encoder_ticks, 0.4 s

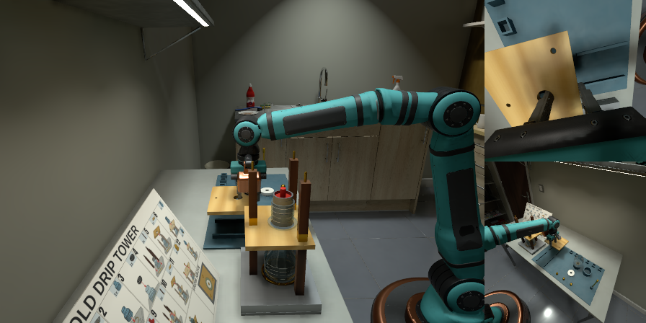R joints -5 10 91 0 79 -97, 754 56 129, -1 -1 -100, -98 -21 1, 48. Camera 586 912 562, 20 -92 -33, -98 -21 -2
1994,2161,3086,2044,2946,939,48

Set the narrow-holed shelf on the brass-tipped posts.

1990,2158,2948,2043,3087,942,28
